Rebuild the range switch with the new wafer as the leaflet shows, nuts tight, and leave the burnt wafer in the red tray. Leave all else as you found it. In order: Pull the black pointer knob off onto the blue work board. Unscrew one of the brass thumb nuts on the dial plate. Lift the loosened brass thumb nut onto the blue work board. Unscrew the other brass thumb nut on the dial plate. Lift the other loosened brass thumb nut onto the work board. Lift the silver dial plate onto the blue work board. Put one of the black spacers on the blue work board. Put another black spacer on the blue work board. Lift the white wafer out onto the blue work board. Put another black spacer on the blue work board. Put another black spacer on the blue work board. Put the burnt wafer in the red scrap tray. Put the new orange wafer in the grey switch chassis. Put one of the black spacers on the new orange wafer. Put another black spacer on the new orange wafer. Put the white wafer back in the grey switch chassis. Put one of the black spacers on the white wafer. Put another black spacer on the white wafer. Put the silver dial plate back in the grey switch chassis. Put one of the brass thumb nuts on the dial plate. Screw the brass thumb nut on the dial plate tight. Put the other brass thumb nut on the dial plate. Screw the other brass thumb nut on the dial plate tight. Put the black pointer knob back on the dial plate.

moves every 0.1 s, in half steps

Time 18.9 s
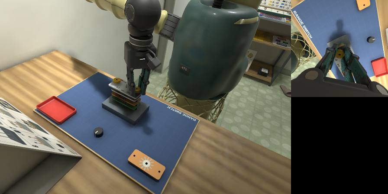C540 R500587367499600500404499471022e430532464

R500496500500502500515
R500496500500502500511
R502498501
hold
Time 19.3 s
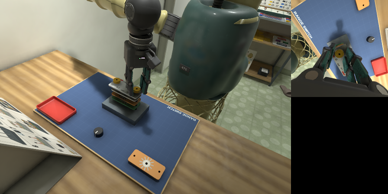C540 R500587367499600500404499472033e430532464

R502500501500512500500e501502498
R500500500500552500500
R500500500500588500500e512468508
R502498499500602500500
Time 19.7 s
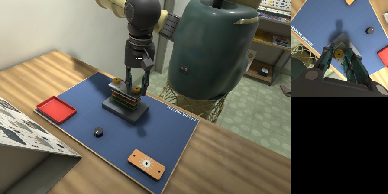C540 R500587367499600500400499508033e431528465

R502500499500602500500e518458510
R500498500498604499500
R500498500498606499500e519458512
R502498501500608500500
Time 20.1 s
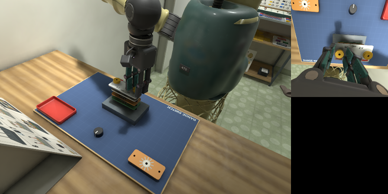C540 R500587367499600500437500577033e435519468

R502500499501606498500e524456509
R502498501498608499500e526456512
R499500502500608500500
R500500500500608500500e534450510
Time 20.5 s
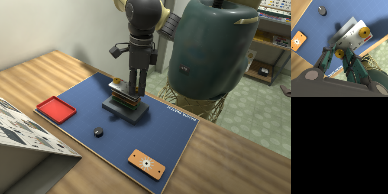C540 R500587367499600500503500600033e442508470

R501498498500608500500
R500498500500608500500e539448510
R500498500498612499500
R502500501498612499500e550444507
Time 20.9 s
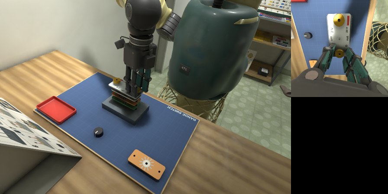C540 R500587367499600500576500565033e451497471

R502498501500614500500
R500498500500612500500e561444504
R501498498500614500500
R502500501500612500500e573444501
